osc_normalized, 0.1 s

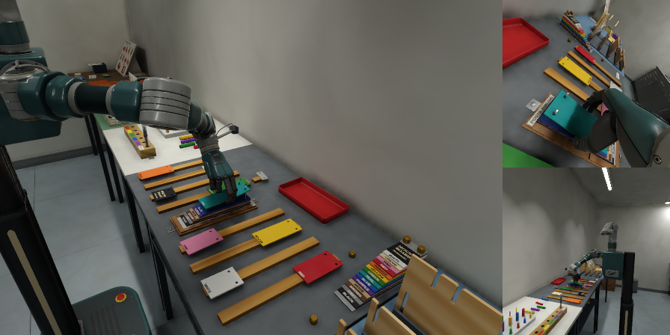R 481 -296 67, 0 -2 -100, -2 -100 2, 56, tips 15 10 125, 24 81 125, 7 82 126, -10 40 63, -21 39 57. Base. Camera 119 -1028 598, 47 75 -47, 85 -53 0

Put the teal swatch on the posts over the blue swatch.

[-0.001, -0.001, -0.031, 0.000, 0.000, 0.000, -0.11, 0.000, 0.000, 0.000, 0.000, 0.000, 0.000, 0.000, 0.000, 0.000, 0.000, 0.000, 0.000, 0.000, 0.000, 0.000, 0.000, 0.000, 0.000]
